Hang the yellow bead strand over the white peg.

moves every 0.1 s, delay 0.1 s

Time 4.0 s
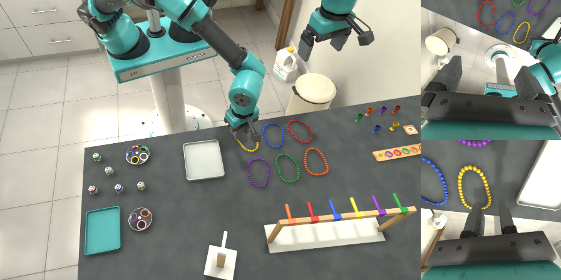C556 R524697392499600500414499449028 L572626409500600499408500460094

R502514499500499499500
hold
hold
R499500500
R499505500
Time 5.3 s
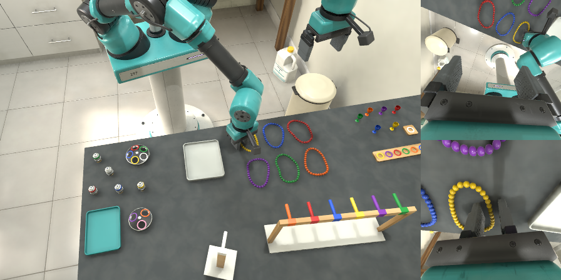C556 R525713391500600500415500447028 L572626409500600499408499460094

R500499500500500500472
hold
hold
hold
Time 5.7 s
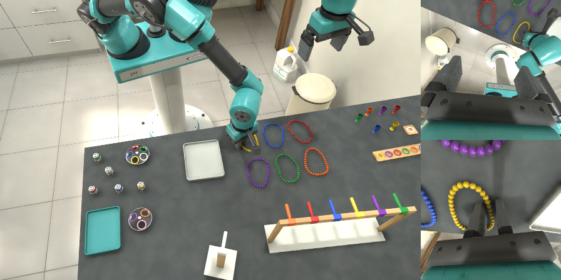C556 R525713391500600500415500447015 L572626409500600499408499460094

hold
hold
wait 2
R500494500
R501487501
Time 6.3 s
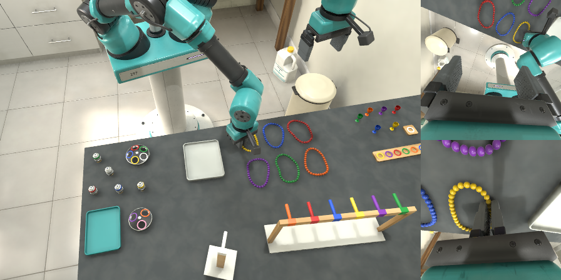C556 R525713391500600500415500447007 L572626409500600499408499460094

R503476502
R504469502
R503459500498498499500
R503452497495495498500
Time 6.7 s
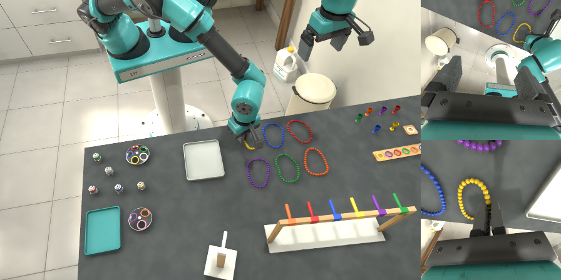C556 R526704392500600500415500447007 L572626409500600499408499460094

R502447492493493497500
R499448486492492497500
R496452477491491497500
R493457468491491496500
